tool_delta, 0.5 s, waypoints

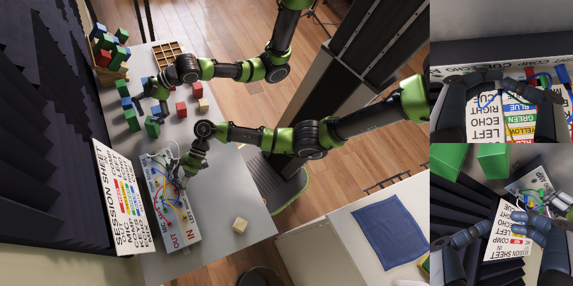R -188 780 475, -36 72 -60, 92 16 -35, 28, tips 0 -23 129, 12 22 131, -12 22 131. L -95 910 293, -62 73 -29, 27 -14 -95, 3, tips 0 10 126, 12 -6 128, -12 -15 131. Base. Camera 1747, 6 89 44, 100 -7 0

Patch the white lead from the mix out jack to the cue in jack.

R500500500500500500499t500500500i500501499m500500499 L500501498500500500522t500512503i500485503m500494499 B500500500
